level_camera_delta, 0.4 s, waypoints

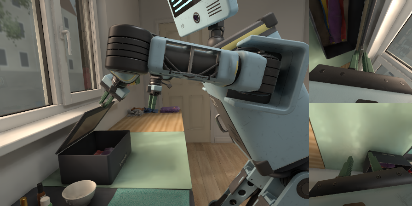R -26 163 1038, -22 97 -8, 32 0 -95, 46. L -225 99 797, -63 69 35, -71 -70 10, 13. Base. Camera 389, -1 14 99, 100 5 0

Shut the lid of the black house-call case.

R500499500 L520518498500498511499 B500500500
